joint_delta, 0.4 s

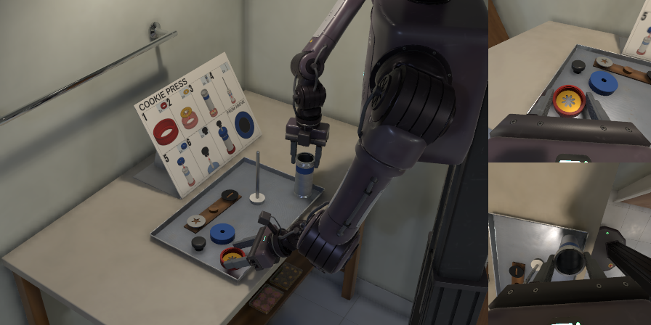R joints 71 80 -124 117 -41 -24 -144, 258 -343 122, 0 0 -100, -99 15 0, 55. L joints 21 5 -111 55 58 -42 -118, 403 -38 27, 85 -11 -52, -12 -99 0, 62. Torso joints 916. Base. Camera 183 1030 1082, 15 -80 -58, -98 -18 0

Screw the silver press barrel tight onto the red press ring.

R550443554566365489538490 L501501502500496500501490
